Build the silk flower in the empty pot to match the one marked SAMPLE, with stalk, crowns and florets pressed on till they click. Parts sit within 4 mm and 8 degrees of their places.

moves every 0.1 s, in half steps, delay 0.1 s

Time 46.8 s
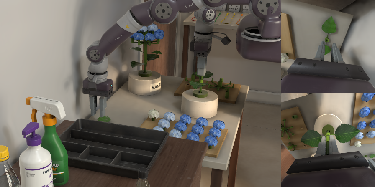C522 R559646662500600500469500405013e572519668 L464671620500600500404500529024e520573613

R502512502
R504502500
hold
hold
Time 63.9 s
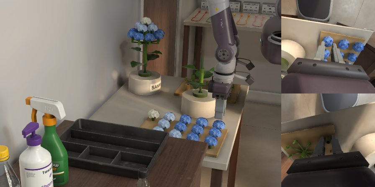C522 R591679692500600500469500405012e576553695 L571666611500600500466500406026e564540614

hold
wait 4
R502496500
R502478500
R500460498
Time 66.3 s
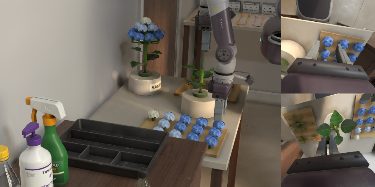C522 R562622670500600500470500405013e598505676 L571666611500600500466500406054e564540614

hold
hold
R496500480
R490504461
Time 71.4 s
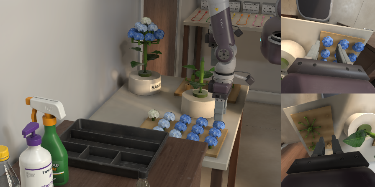C522 R579648701500600500469500405026e587520696 L571666611500600500466500406054e564539614

R538564582
R535560570
R527552549
R517544530
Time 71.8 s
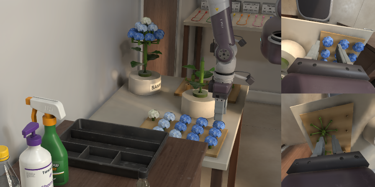C522 R587663718501600499469499405026e589534715 L571666611500600500466500406054e564539614

R507544515
R502550502
R502544498
R502534498
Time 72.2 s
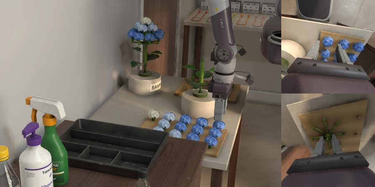C522 R588673721500600500469500405026e588545721 L571666611500600500466500406054e564539614

R500520500
hold
hold
R502498498
hold
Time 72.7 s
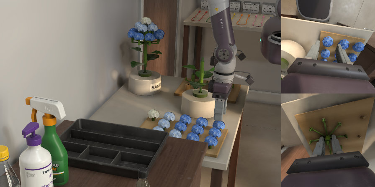C522 R588677721500600500469500405026e587550722 L571666611500600500466500406054e564539614

hold
hold
R500500498
Re476502518
R502498498
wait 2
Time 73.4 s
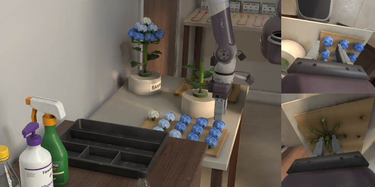C522 R588677721500600500469500405026e587550722 L571666611500600500466500406054e564539614

R502498500
R502498502
hold
hold
R502498498500500500474
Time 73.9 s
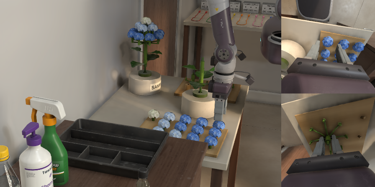C522 R589677721500600500469500405026e587550722 L571666611500600500466500406054e564539614

hold
hold
hold
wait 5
R500482500
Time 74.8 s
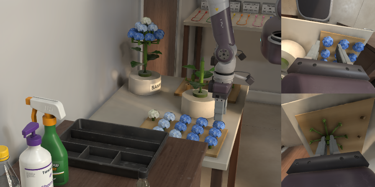C522 R589677721500600500469500405015e587550722 L571666611500600500466500406054e564539614

R500462500
R500440498
R500422498
R499418490
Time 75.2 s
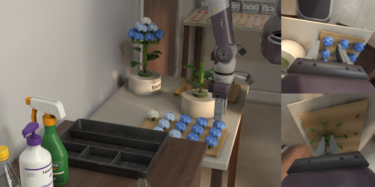C522 R588670721500600500469500405015e589543721 L571666611500600500466500406054e564539614

R494424481
R483428468
R474430453
R464428434
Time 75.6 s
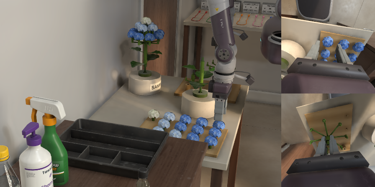C522 R587653717500600501469500405015e592526714 L571666611500600500466500406054e564540614

R456430419
R450432413
R449434410
R449436405
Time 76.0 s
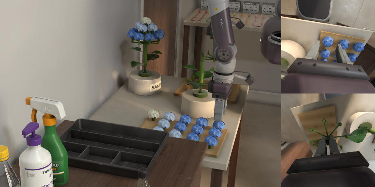C522 R578638701500600501469501405015e593512696 L571666611500600500466500406054e564539614

R451438407
R452444413
R458454421
R468468439
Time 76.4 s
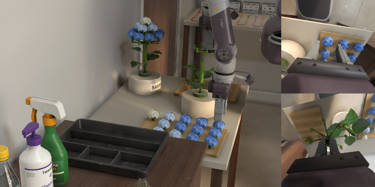C522 R567624681500600501469501405015e598505682 L571666611500600500466500406054e564539614

R476482453
R487494473
hold
hold
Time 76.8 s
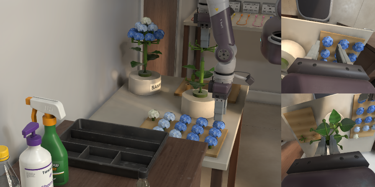C522 R561620670500600500469500405015e598504676 L571666611500600500466500406054e564539614

hold
hold
R496500481
R492502463
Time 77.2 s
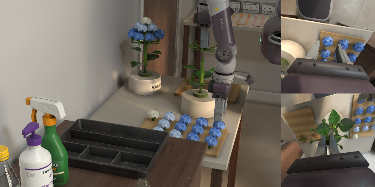C522 R561620670500600500469500405015e598504676 L571666611500600500466500406054e564539614

R490508461
R493516469500498502500
R496516481
R503514494
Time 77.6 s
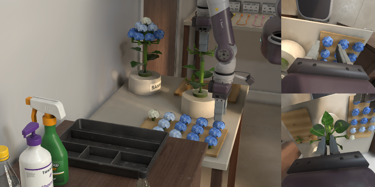C522 R559622662500600500470500405015e596507672 L571666611500600500466500406054e564539614

R504514500
R502514502
hold
R502502500
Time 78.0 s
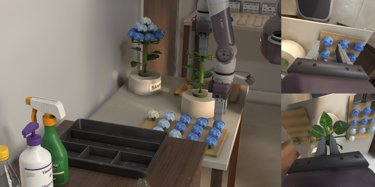C522 R559626662500600500470500405015e594509671 L571666611500600500466500406054e564539614

hold
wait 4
R502498502
hold
hold
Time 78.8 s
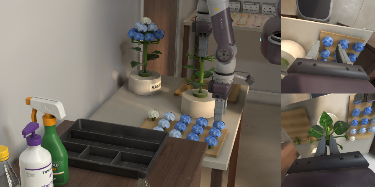C522 R559626662500600500470500405015e594509671 L571666611500600500466500406054e564539614

R502506500
R502514500
R502516500
R502518500
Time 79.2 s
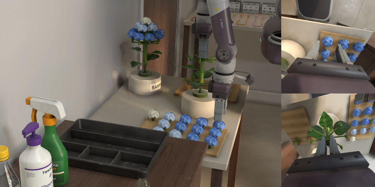C522 R559628662500600500470500405015e593510671 L571666611500600500466500406054e564539614

R502518502
hold
R502510502
R502504502
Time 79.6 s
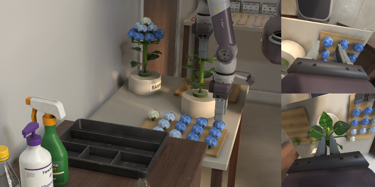C522 R559628662499600500470500405015e593510671 L571666611500600500466500406054e564540614

R502502502
hold
hold
R502498500
hold
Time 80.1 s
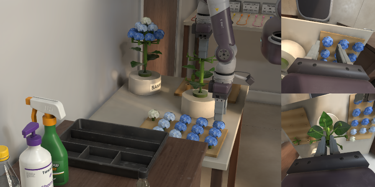C522 R559628662499600500470500405015e593510671 L571666611500600500466500406054e564539614

hold
hold
R502498500500500500511
hold
hold
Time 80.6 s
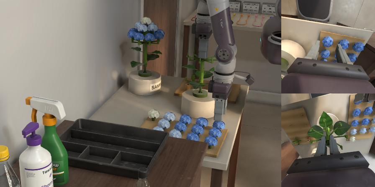C522 R559628662499600500470500405019e593510671 L571666611500600500466500406054e564539614

hold
hold
hold
R502492502
R502474502
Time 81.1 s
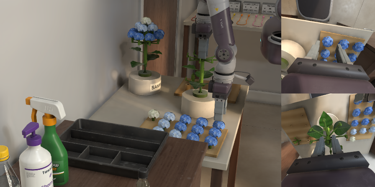C522 R559627662499600500470500405026e593510671 L571666611500600500466500406054e564539614

R502460500
R502456500
R504460504
R502472518
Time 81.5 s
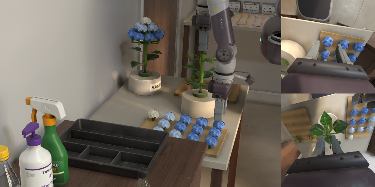C522 R559619662499600500470500405026e598506672 L571666611500600500466500406054e564539614

R502488536
R503502555
R505516573
R507528595
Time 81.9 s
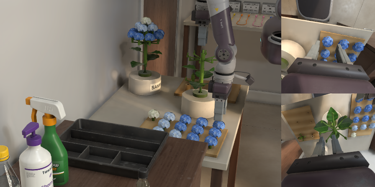C522 R559618671499600499470499405026e599503676 L571666611500600500466500406054e564539614

R505536609
R507544615502502500500
R507548615
R505550611502500500500
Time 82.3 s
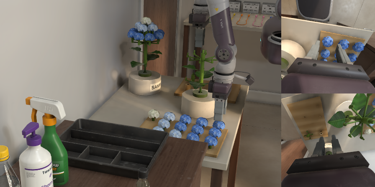C522 R559626695500600499469499405026e594508689 L571666611500600500466500406054e564539614

R505556609 L502504500
R505564607 L502516500
R506570601 L500528502
R505576591 L500534502500500502500
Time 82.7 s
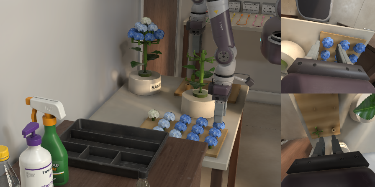C522 R560640719500600499469499405026e589518706 L571669611500600500466500406054e563541614

R505580575 L502536500
R503580555 L502528500
R502574536 L502518498
R502562520
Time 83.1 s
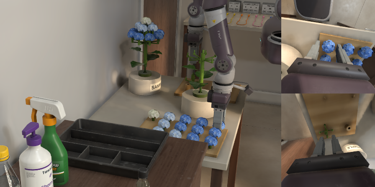C522 R560657734500600499469499405026e585534719 L571676612500600500466500406054e562549616

R503544508
R502520500
R502504498
L500500500
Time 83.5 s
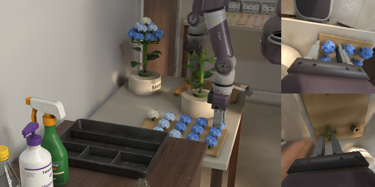C522 R560665736500600500469500405026e583543722 L571676611500600500466500406054e562550616

hold
L502498498500500500460
L502498498500500500460
L500500498500500500461
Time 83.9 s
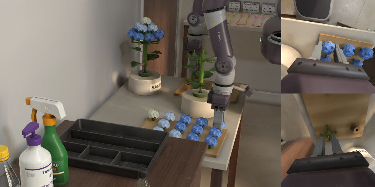C522 R560665736500600500469500405026e583543722 L571676611500600500466500406039e562550616

hold
hold
hold
hold
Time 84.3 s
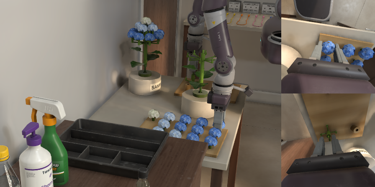C522 R560665736500600500469500405026e583543722 L571676611500600500466500406039e561550616

hold
L500490498
L500470500
L500446500
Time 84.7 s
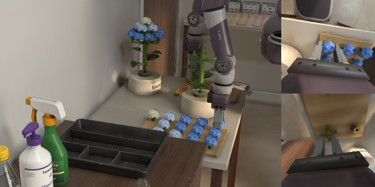C522 R560665736500600500469500405026e583543722 L570675611500600500466500406039e562550615

L502428500
L498420502
L487422509
L472428517
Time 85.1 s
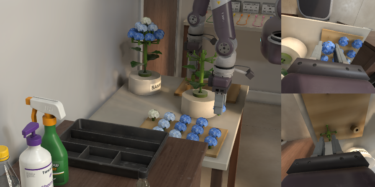C522 R560665736500600500469500405026e583543722 L570659612499600500466500406039e566534614

L453426529500498498500
L437426544
L424428553500498500500
L419430562500498500500
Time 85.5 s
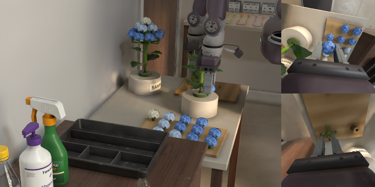C522 R560665736500600500469500405026e583543722 L558643619500600500467500406039e571519614

L433434568
L449438571502498500500
L468442575
L484442581
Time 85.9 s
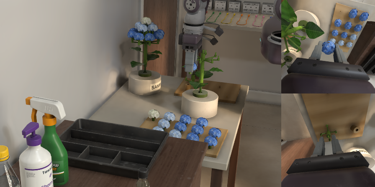C522 R560665736500600500469500405026e583543722 L544629634500600500468500405039e574512617

L499442588
L511442596502498498500
L515448592
L516460580
